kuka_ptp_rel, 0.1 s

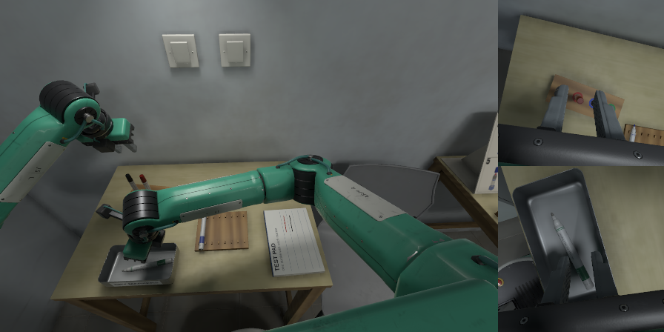R joints 66 -1 -90 97 -122 77 24, 434 208 834, 10 30 -95, 96 -28 2, 25. L joints 58 39 -45 106 -128 99 40, 659 231 1005, 43 -5 -90, -11 -99 1, 30. Torso joints 624. Base. Head -11 46. Camera 135 -14 1415, 68 -14 -72, -20 -98 0

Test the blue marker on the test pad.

R: PTP_REL {A1 -0.34, A2 0.75, A3 0.22, A4 1.07, A5 -1.61, A6 0.89, A7 4.06}
R: GRIP(28.2)
